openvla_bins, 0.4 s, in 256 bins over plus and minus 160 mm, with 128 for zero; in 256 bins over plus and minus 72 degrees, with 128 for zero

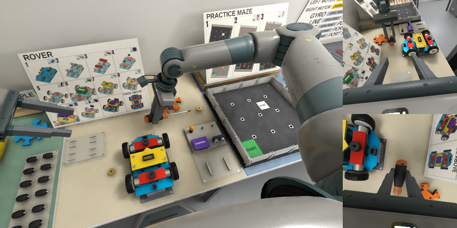R -71 14 661, -29 64 71, -27 -77 58, 32. L -304 23 471, 79 17 59, 27 77 -58, 70. Base. Camera 587, 0 -60 -80

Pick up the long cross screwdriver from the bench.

128 131 132 128 128 128 0 128 128 128 128 128 128 139 128 128 128
